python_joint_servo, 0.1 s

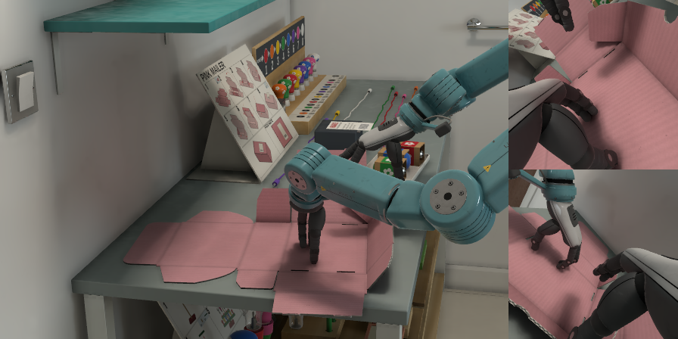R joints 57 27 -75 127 13 -98 74, 431 -51 115, 14 1 -99, 98 11 14, 96, tips 15 -12 123, 21 106 124, 4 107 126. L joints 50 16 -45 71 64 -69 -45, 536 59 17, 1 0 -100, -26 97 -1, 58, tips 16 -11 124, 21 -84 125, 4 -84 125. Torso joints 322. Base. Camera 331 1531 653, 20 -93 -30, -98 -20 -3
right.servo_j([0.998, 0.464, -1.305, 2.218, 0.233, -1.715, 1.293])
right.gripper.move(0.096)
right.move_thumb(0.015, -0.012, 0.123)
right.move_index(0.021, 0.106, 0.124)
right.move_middle(0.004, 0.107, 0.126)
left.servo_j([0.880, 0.277, -0.778, 1.242, 1.122, -1.196, -0.784])
left.gripper.move(0.058)
left.move_thumb(0.016, -0.011, 0.124)
left.move_index(0.021, -0.084, 0.125)
left.move_middle(0.004, -0.084, 0.125)
torso.move(0.322)
base.move(0.000, 0.000, 0.000)

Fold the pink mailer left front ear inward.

right.servo_j([0.951, 0.430, -1.398, 2.139, 0.096, -1.678, 1.382])
right.move_index(0.022, 0.106, 0.125)
right.move_middle(0.004, 0.107, 0.125)
left.servo_j([0.872, 0.274, -0.780, 1.218, 1.127, -1.189, -0.806])
left.gripper.move(0.065)
left.move_thumb(0.015, -0.006, 0.125)
left.move_middle(0.004, -0.089, 0.126)
